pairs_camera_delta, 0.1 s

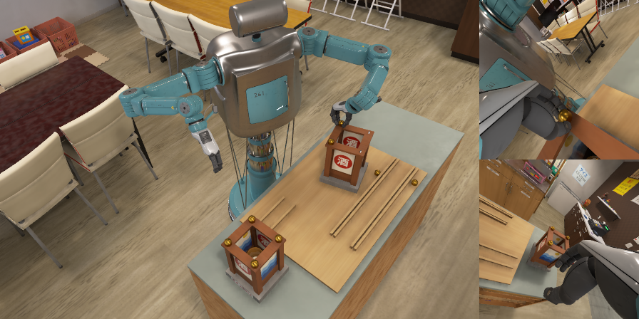R -90 12 1304, 10 68 72, 42 63 -65, 46, tips 15 16 124, 21 77 125, 5 77 125. L 427 -155 1533, 10 68 72, 60 54 -59, 16, tips 16 -29 124, 24 -63 126, 6 -58 125. Base. Camera 2101, -10 -68 -73

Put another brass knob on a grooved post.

R: position x=+0 y=+0 z=+0 rotation rx=+0.0 ry=+0.0 rz=+0.0 grip=+1 thumb thumb_x=+0 thumb_y=-1 thumb_z=+0 index index_x=+0 index_y=+0 index_z=+0 middle middle_x=+0 middle_y=+0 middle_z=+0 | L: position x=+0 y=+0 z=+0 rotation rx=+2.3 ry=+19.4 rz=+20.1 grip=-14 thumb thumb_x=+0 thumb_y=-3 thumb_z=-1 index index_x=-1 index_y=+5 index_z=-1 middle middle_x=+0 middle_y=+2 middle_z=-1 | base forward=+0 left=+0 turn_left=+0.0
